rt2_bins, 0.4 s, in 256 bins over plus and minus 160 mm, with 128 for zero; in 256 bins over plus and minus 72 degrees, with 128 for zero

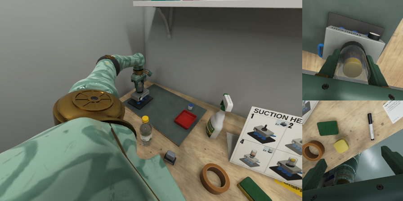R 465 -148 297, 0 0 -100, 9 -100 0, 110. L 322 735 140, 0 -1 -100, -90 -44 0, 49. Base. Head 62 41. Camera 69 75 618, 36 67 -65, 88 -47 0

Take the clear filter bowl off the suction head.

0 128 128 128 128 128 128 0 128 128 129 128 128 127 164 128 128 128 128 128
